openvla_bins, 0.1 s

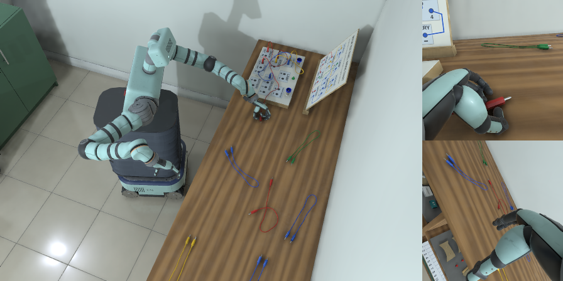R -195 152 1641, -1 69 73, 100 4 -3, 81, tips 13 -10 103, 18 89 104, 3 90 105. L 277 -111 2053, -4 97 24, -100 -6 5, 17, tips 14 -19 90, 14 -60 92, 5 -37 62. Base. Camera 1621, -1 -57 -82

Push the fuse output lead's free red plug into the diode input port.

128 128 128 128 128 128 255 128 128 128 128 128 128 128 128 128 128 128 128 128 128 128 47 128 126 128 128 130 128 128 128 128 128 128 128
